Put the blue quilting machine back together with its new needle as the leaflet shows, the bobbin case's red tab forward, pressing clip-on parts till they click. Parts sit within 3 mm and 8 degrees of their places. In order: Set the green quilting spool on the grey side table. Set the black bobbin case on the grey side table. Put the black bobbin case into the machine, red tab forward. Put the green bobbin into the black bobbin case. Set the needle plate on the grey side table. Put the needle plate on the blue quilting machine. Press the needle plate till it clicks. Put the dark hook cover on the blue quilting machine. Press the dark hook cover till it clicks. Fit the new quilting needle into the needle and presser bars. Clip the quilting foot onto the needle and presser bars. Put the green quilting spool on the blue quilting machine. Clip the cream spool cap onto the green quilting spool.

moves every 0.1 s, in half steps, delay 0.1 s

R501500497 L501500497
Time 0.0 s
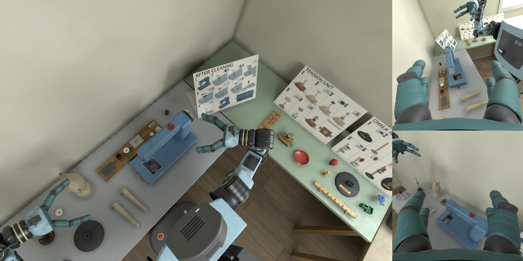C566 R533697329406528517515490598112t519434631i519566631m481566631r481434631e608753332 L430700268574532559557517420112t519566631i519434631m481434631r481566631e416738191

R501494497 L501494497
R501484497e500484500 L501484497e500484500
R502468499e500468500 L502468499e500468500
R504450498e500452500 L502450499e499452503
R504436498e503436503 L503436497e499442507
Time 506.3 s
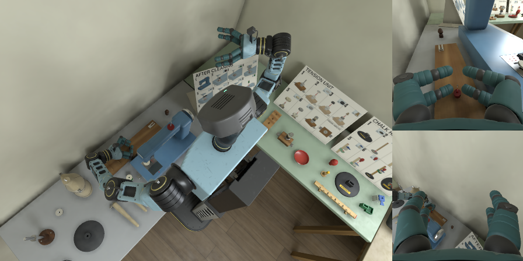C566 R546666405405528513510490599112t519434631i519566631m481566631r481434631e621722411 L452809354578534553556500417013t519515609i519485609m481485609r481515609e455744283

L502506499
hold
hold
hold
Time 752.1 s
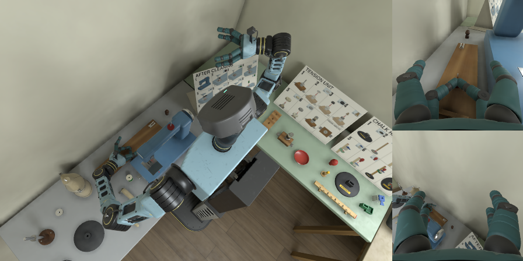C566 R546666405405528513510490599112t519434631i519566631m481566631r481434631e621722411 L448808351547530583587500451112t519566631i519434631m481496628r481504627e456744257

Lm500492502r500509503
Lm500491503r500509504
hold
Lr500506502
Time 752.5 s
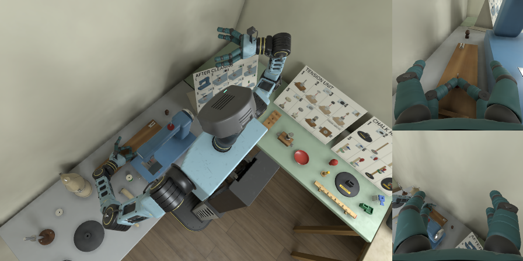C566 R546666405405528513510490599112t519434631i519566631m481566631r481434631e621722411 L448808351547530583587500451112t519566631i519434631m481490629r481509629e456744257

Lr500503501
hold
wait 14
L502498499e509506501
L503498501e511510500
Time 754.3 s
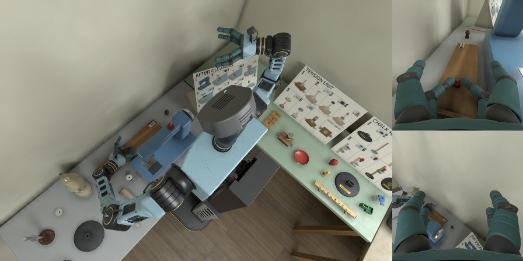C566 R546666405405528513510490599112t519434631i519566631m481566631r481434631e621722411 L448808351547530583587500451112t519566631i519434631m481487631r481513631e457744257

L503498503e512510502
L503500503e509508501
L503500503e505506502
Le503504501
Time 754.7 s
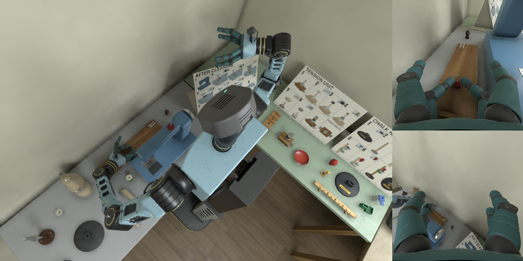C566 R546666405405528513510490599112t519434631i519566631m481566631r481434631e620722411 L448808352547530583587500450112t519566631i519434631m481487631r481513631e458745257

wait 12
Lm500503499r500497499
hold
Lr500497499
Lm500503500r500497500
Lr500497500
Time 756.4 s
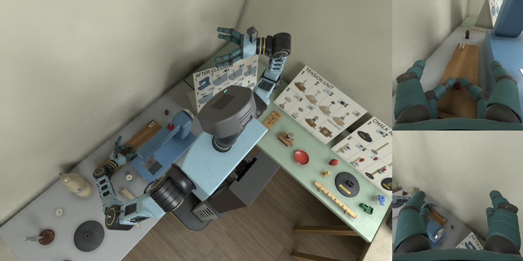C566 R546666405405528513510490599112t519434631i519566631m481566631r481434631e621722411 L448808352547530583587500451112t519566631i519434631m481490630r481510630e458745257

Lm500503500r500497500
Lm500503499r500496499
Lm500504499r500496499
Lr500496499
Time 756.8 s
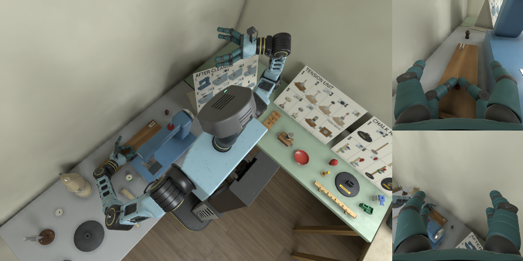C566 R546666405405528513510490599112t519434631i519566631m481566631r481434631e621722411 L448808352547530583587500451112t519566631i519434631m481492630r481508630e458745257

Lr500496498
Lm500504499r500495498
hold
Lm500505498
hold
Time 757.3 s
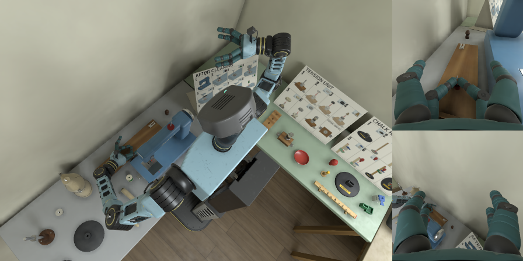C566 R546666405405528513510490599112t519434631i519566631m481566631r481434631e621722411 L448808352547530583587500451112t519566631i519434631m481492630r481506630e458745257

Lr500495498
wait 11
Lm500506498r500496499
Lm500508496r500495498
Lm500509496r500493497
Lm500509496r500491496
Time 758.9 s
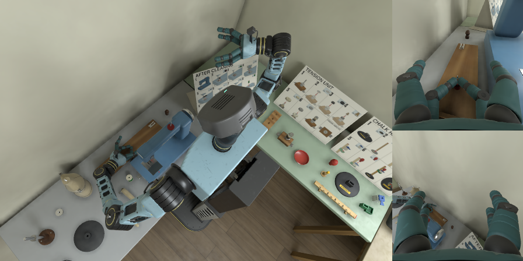C566 R546666405405528513510490599112t519434631i519566631m481566631r481434631e621722411 L448808352547530583587500451112t519566631i519434631m481493630r481507630e458745257

Lm500509496
hold
hold
Lm500508496r500492496
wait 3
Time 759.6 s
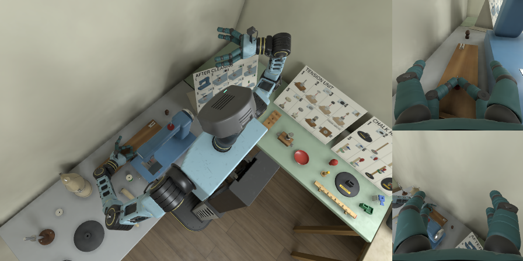C566 R546666405405528513510490599112t519434631i519566631m481566631r481434631e621722411 L448808352547530583587500451112t519566631i519434631m481494630r481507630e458745257

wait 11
L501496497
L501494497
L501492497
hold
L502494499
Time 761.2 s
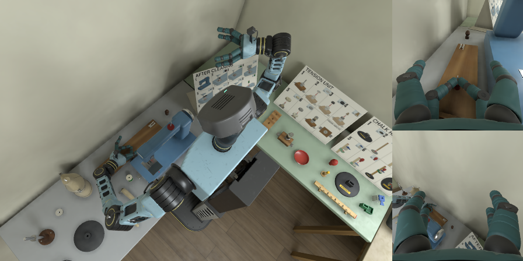C566 R546666405405528513510490599112t519434631i519566631m481566631r481434631e621722411 L448808352547530583587500451112t519566631i519434631m481494630r481507630e458745256

L502494499
hold
hold
hold
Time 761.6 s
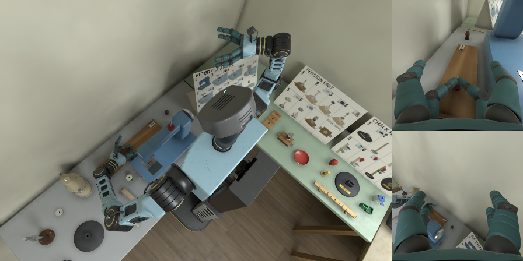C566 R546666405405528513510490599112t519434631i519566631m481566631r481434631e621722411 L448807352547530583587500451112t519566631i519434631m481494630r481507630e458745256

L501494497
L501488497
L501486497
L502484499
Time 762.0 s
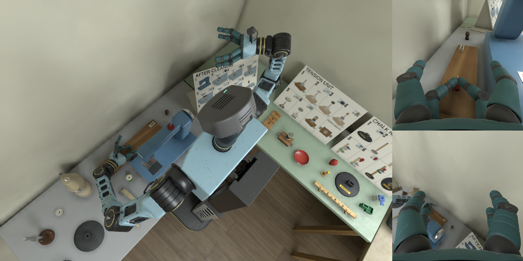C566 R546666405405528513510490599112t519434631i519566631m481566631r481434631e621722411 L448806352547531583587500451112t519566631i519434631m481494630r481507630e458744255

L502484499
L500484500
hold
hold
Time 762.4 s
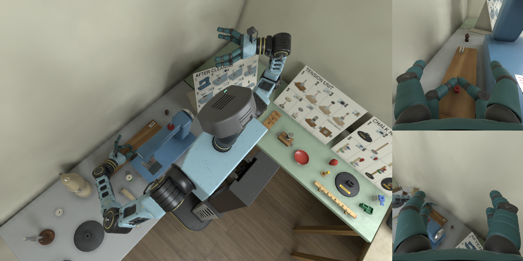C566 R546666405405528513510490599112t519434631i519566631m481566631r481434631e621722411 L448804352547530583587500451112t519566631i519434631m481494630r481507630e457743254

L501498497
hold
hold
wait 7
L497484493
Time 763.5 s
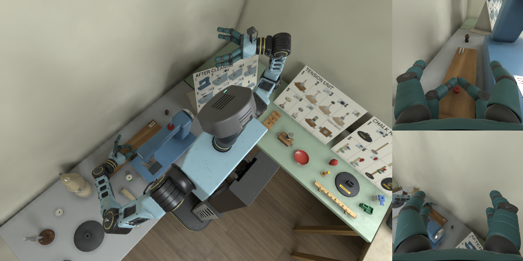C566 R546666405405528513510490599112t519434631i519566631m481566631r481434631e621722411 L448803352547530583587500451112t519566631i519434631m481494630r481507630e457743253

L494470485498500501500
L490462476493496503500
L486466467488492507500
L486476460482486509500
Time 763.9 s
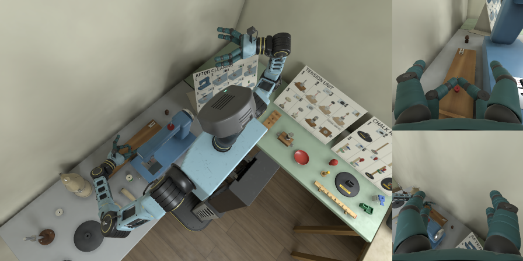C566 R546666405405528512510490599112t519434631i519566631m481566631r481434631e621722411 L447799349545534582588499452112t519566631i519434631m481494630r481507630e456739248

L486484456479484511500
L489490453475482512500
L493492451474480511500
L496492448474480511500
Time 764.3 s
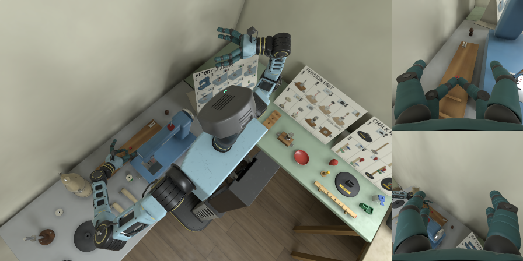C566 R546666405405528512510490599112t519434631i519566631m481566631r481434631e621722411 L445797343536545581591499460112t519566631i519434631m481494630r481507630e454732241

L499494444475478508500
L504494440475478508500
L509494438477476507500
L517496435477474507500
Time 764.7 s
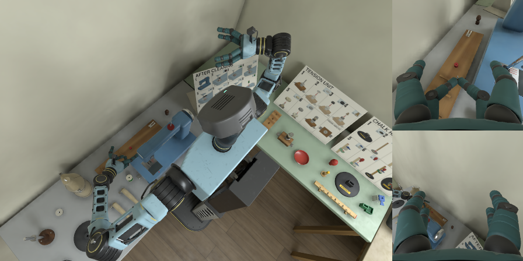C566 R546666405405528512510490599112t519434631i519566631m481566631r481434631e621722411 L444796333522560577596499473112t519566631i519434631m481494630r481507630e453718232

L524496432480472504500
L533496428484470502500
L542496427486468502500
L547496435492470501500
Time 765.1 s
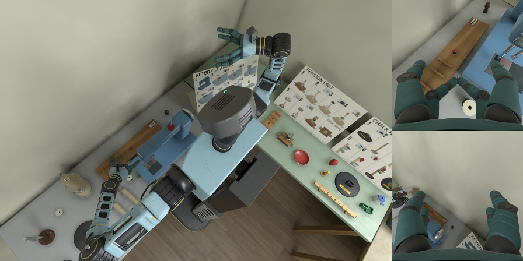C566 R546666405405528512510490599112t519434631i519566631m481566631r481434631e621722411 L448796322508568573599500489112t519566631i519434631m481494630r481507630e453705228

L549494445496472500500
L550492454502472499500
L555490460509470501500
L560488467513470501500
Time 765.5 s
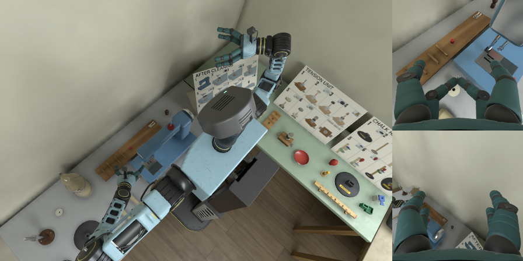C566 R546666405405528513510490599112t519434631i519566631m481566631r481434631e621722412 L455795314497569572600500504112t519566631i519434631m481494630r481507630e453699226

L564488476516470502500
L560490484518470501500
L556492494519470503500
L554494504521470504500
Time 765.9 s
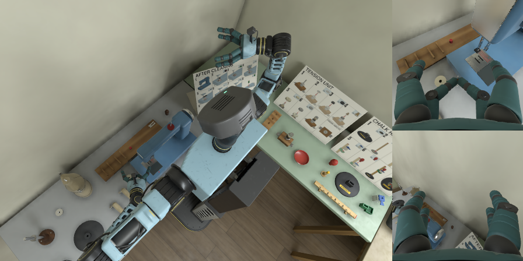C566 R546666405405528513510490599112t519434631i519566631m481566631r481434631e621722412 L464794311484563576598500521112t519566631i519434631m481494630r481507630e454698225

L549496510522472506500
L546498518523474508500e516580507
L544502523523474510500
L541506531523474510500
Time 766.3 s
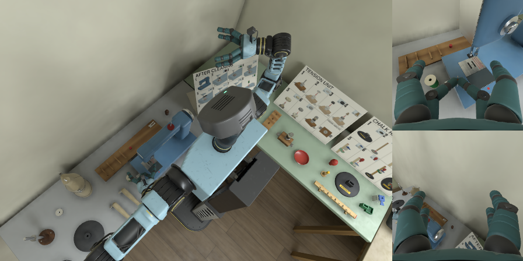C566 R546666405405528513510490599112t519434631i519566631m481566631r481434631e621722411 L472793313468551580593500537112t519566631i519434631m481494630r481507630e456711225

L540510535523474510500
L535512538522476511500
L530512537520478511500
L525512535517482510500
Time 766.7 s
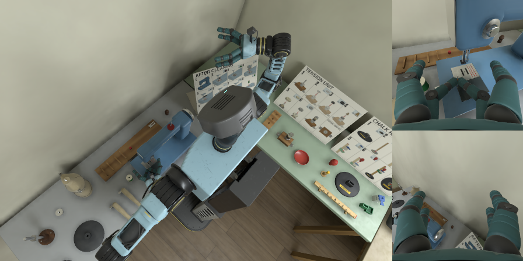C566 R546666405405528513510490599112t519434631i519566631m481566631r481434631e621722411 L477794319455539580587500549112t519566631i519434631m481494630r481507630e462728229

L521512530515484509500
L513510527511488506500
L501506528
L491504525
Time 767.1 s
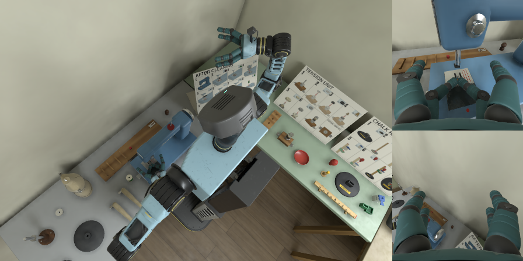C566 R546666405405528513510490599112t519434631i519566631m481566631r481434631e621722411 L480796323448531579583499555112t519566631i519434631m481494630r481507630e466736231

L488502522
L487502516
L492502512500500500500
L494502507
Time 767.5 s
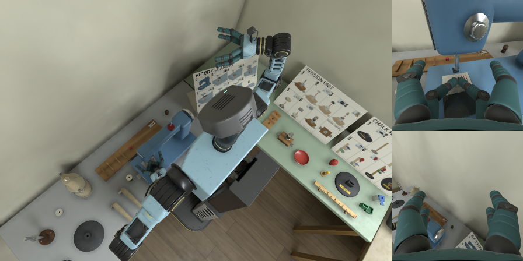C566 R546666405405528513510490599112t519434631i519566631m481566631r481434631e621722411 L477796327447531579583499556112t519566631i519434631m481494630r481507630e467738234

L497500503
hold
hold
hold
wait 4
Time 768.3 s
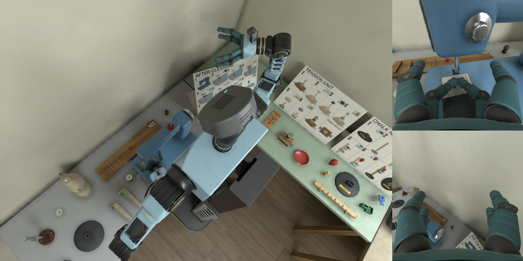C566 R546666405405528513510490599112t519434631i519566631m481566631r481434631e621722411 L477796328447531579583499556112t519566631i519434631m481494630r481507630e467738234

hold
L498500501
L497498503
L496498506
L494498507
L495498504
L495498504
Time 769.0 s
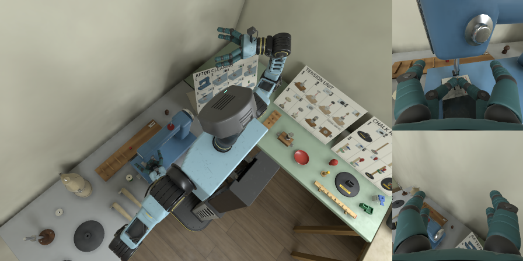C566 R546666405405528513510490599112t519434631i519566631m481566631r481434631e621722411 L477796329447531579583499556112t519566631i519434631m481494630r481507630e466738234

L496498502498498501500
L497500503
L498500501
hold
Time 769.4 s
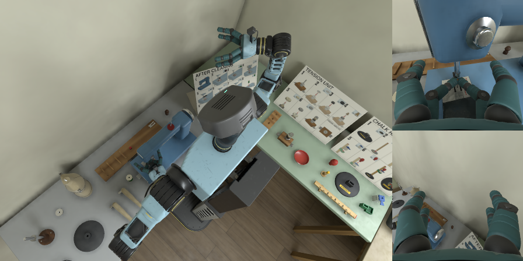C566 R546666405405528513510490599112t519434631i519566631m481566631r481434631e621722411 L476796329446531578582500557112t519566631i519434631m481494630r481507630e466739234

hold
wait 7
L502498499503502501500
hold
L501496497505502502500
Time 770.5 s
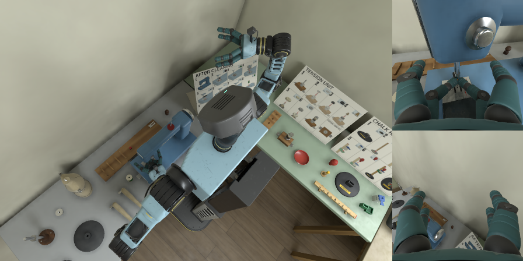C566 R546666405405528513510490599112t519434631i519566631m481566631r481434631e621722411 L476796330446531578582500557112t519566631i519434631m481494630r481507630e466739234

L499496498505500502500
L499496498505500502500
L499496498506500504500
L501496497506500504500
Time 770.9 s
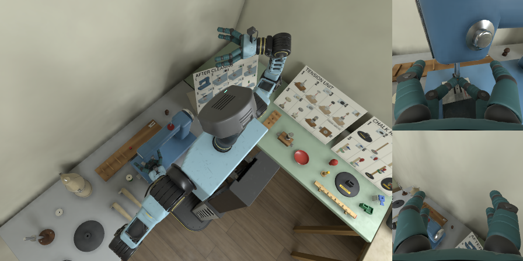C566 R546666405405528513510490599112t519434631i519566631m481566631r481434631e621722411 L476795330446528579583499556112t519566631i519434631m481494630r481507630e466739234

L501496497506500504500
hold
hold
hold
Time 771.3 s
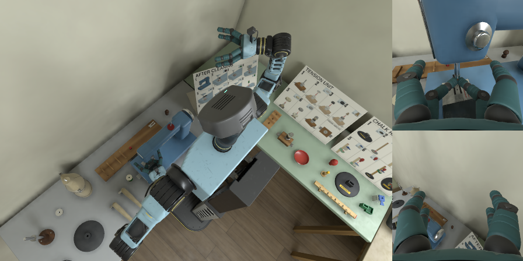C566 R546666405405528513510490599112t519434631i519566631m481566631r481434631e621722411 L476795329446525580583499556112t519566631i519434631m481494630r481507630e467739234

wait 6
L500498500501500502500
hold
L500498500503500503500
hold
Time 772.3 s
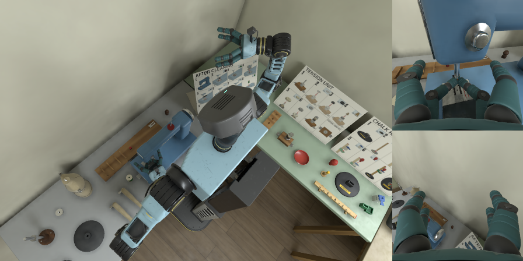C566 R546666405405528513510490599112t519434631i519566631m481566631r481434631e621722411 L476794330446524580583500556112t519566631i519434631m481494630r481507630e467739235

L499498498
hold
hold
hold
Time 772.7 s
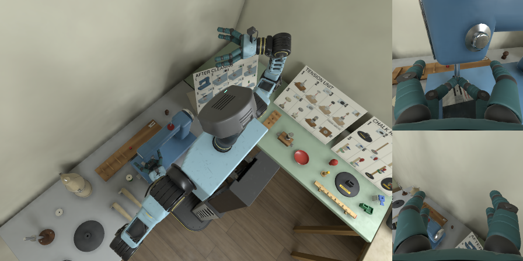C566 R546666405405528513510490599112t519434631i519566631m481566631r481434631e621722411 L476794330445523581583500556112t519566631i519434631m481494630r481507630e467739235

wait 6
L502498499
hold
hold
L499498498
hold
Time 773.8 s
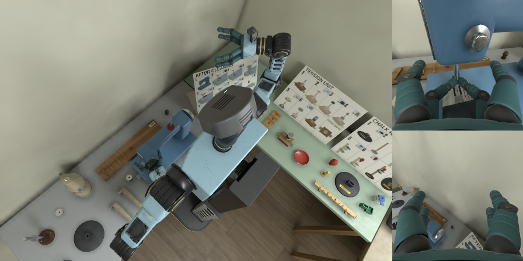C566 R546666405405528513510490599112t519434631i519566631m481566631r481434631e621722411 L476794330445523581583500556112t519566631i519434631m481494630r481507630e467739235

hold
hold
hold
hold
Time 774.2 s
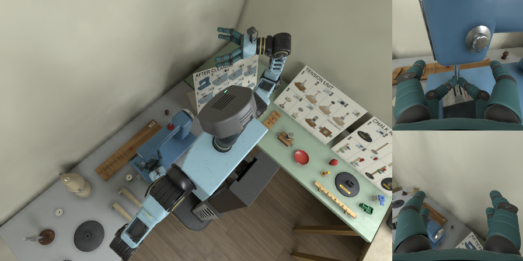C566 R546666405405528513510490599112t519434631i519566631m481566631r481434631e621722411 L476794330445523581583500556112t519566631i519434631m481494630r481507630e467739235

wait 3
L502498499
hold
L502496499
hold
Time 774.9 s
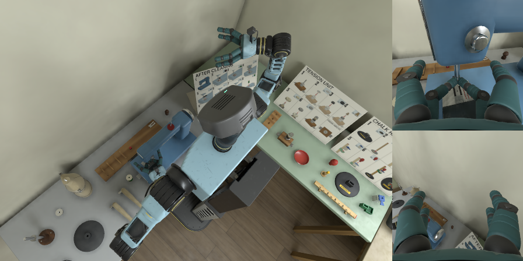C566 R546666405405528513510490599112t519434631i519566631m481566631r481434631e621722411 L476794330445523581583500556112t519566631i519434631m481494630r481507630e467739235

hold
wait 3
L501498497
hold
hold
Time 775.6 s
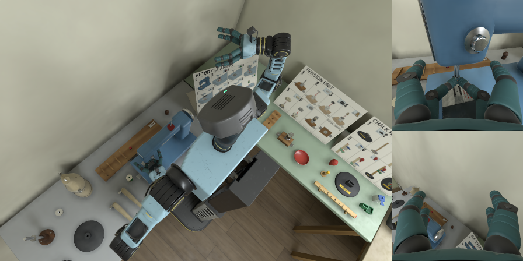C566 R546666405405528513510490599112t519434631i519566631m481566631r481434631e621722411 L476794330445523581583500556112t519566631i519434631m481494630r481507630e467739234

hold
L501500497
hold
L501502497
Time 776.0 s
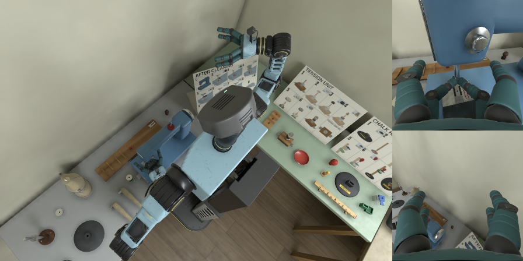C566 R546666405405528513510490599112t519434631i519566631m481566631r481434631e621722411 L476794330445523581583500556112t519566631i519434631m481494630r481507630e467739234

hold
L502502499
hold
hold
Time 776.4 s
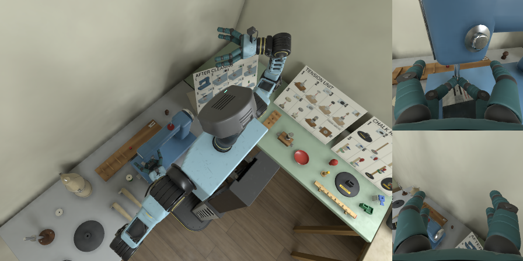C566 R546666405405528513510490599112t519434631i519566631m481566631r481434631e621722411 L476794330445523581583500556112t519566631i519434631m481494630r481507630e467740235

L499500498
hold
L499500498
hold
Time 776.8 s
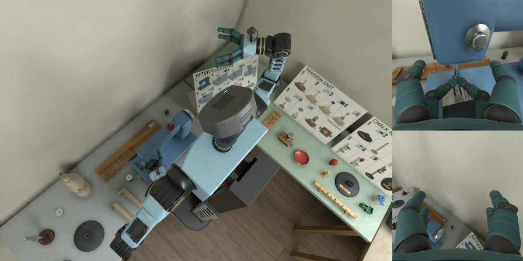C566 R546666405405528513510490599112t519434631i519566631m481566631r481434631e620722411 L476794329445523581583500556112t519566631i519434631m481494630r481507630e467740235

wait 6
L499502498
hold
hold
L502502499
hold
